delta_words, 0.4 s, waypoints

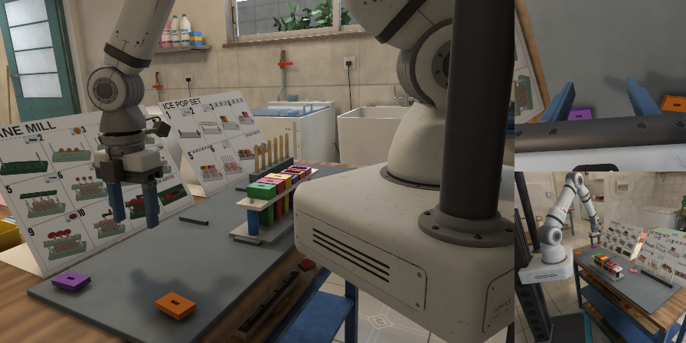R -229 248 641, 0 100 1, 89 0 -46, 68. Base. Camera 1171, -1 26 96, 100 5 0

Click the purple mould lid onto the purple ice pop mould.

R left 99 down 39 near 70 ccw 2 B500500500
